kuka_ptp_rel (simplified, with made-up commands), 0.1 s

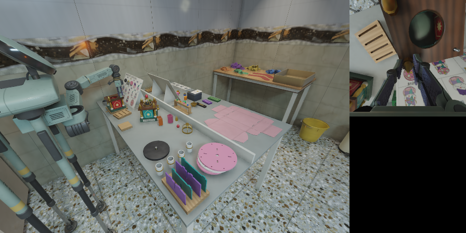R joints -85 111 85 73 71 100 -154, 630 422 151, 0 0 -100, 28 96 0, 23. Torso joints 575. Base. Camera 265 -942 663, 51 70 -51, 79 -61 -4

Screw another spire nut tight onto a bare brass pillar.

PTP_REL {A1 0.02, A2 -0.68, A3 -0.77, A4 0.13, A5 0.84, A6 0.50, A7 11.47}
GRIP(13.6)
